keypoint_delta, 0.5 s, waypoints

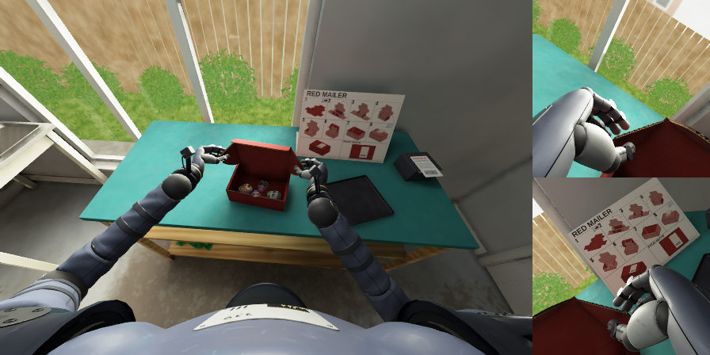R 120 468 408, -52 42 75, 82 -2 58, 18, tips 15 31 123, 21 64 125, 4 65 125, -12 64 121, -28 67 110. L -155 467 464, 73 42 53, 58 2 -81, 18, tips 15 -30 124, 21 -63 125, 4 -65 125, -13 -65 122, -27 -67 109. Base. Head 0 53. Camera 1449, 0 80 61, 100 0 0

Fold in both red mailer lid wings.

R500500500506500504495500496t500502501i500498500m500497500r500496500l500496500 L500500500497500504504500495t500497500i500503500m500503500r500504500l500504500 B500500500
